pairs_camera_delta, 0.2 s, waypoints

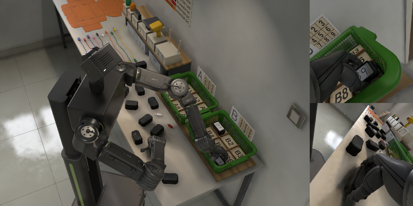R -19 252 1873, -1 68 73, -20 -72 67, 78, tips 13 -9 103, 18 83 105, 3 80 105, -11 78 102, -23 73 92. L 340 308 1802, 4 77 64, -91 29 -30, 48, tips 14 -8 105, 17 -69 105, 3 -68 105, -11 -68 102, -23 -73 92. Base. Camera 2370, 1 -68 -73

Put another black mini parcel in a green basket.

R: position x=+0 y=-2 z=-3 grip=-18 thumb thumb_x=-1 thumb_y=+23 thumb_z=+4 index index_x=+0 index_y=-8 index_z=+1 middle middle_x=+1 middle_y=+1 middle_z=+0 ring ring_x=+0 ring_y=+1 ring_z=+0 little little_x=+0 little_y=+6 little_z=-1 | L: position x=+0 y=-2 z=-2 rotation rx=-0.1 ry=+0.0 rz=+0.1 grip=+3 thumb thumb_x=+0 thumb_y=+1 thumb_z=+0 index index_x=+0 index_y=-2 index_z=+0 middle middle_x=+0 middle_y=-3 middle_z=+1 ring ring_x=+0 ring_y=-2 ring_z=+0 little little_x=+0 little_y=-2 little_z=+0 | base forward=+0 left=+0 turn_left=+0.0
